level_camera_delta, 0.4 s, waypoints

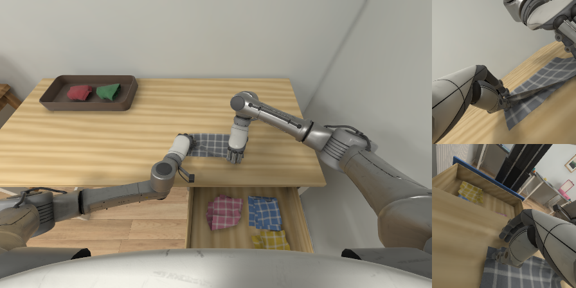R 95 675 394, 1 100 0, -33 0 -94, 32, tips 15 26 134, 25 74 136, 7 75 136, -11 75 132. L -103 661 436, 14 83 53, -21 55 -81, 0, tips 17 -44 135, 26 -56 136, 7 -53 136, -11 -51 131. Base. Head 0 56. Camera 1520, 0 83 56, 100 0 0

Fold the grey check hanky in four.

R505498474499508501501t500500500i500500499m500500500r500500500 L500500500t503481493i497510496m499507497r500500500 B500500500
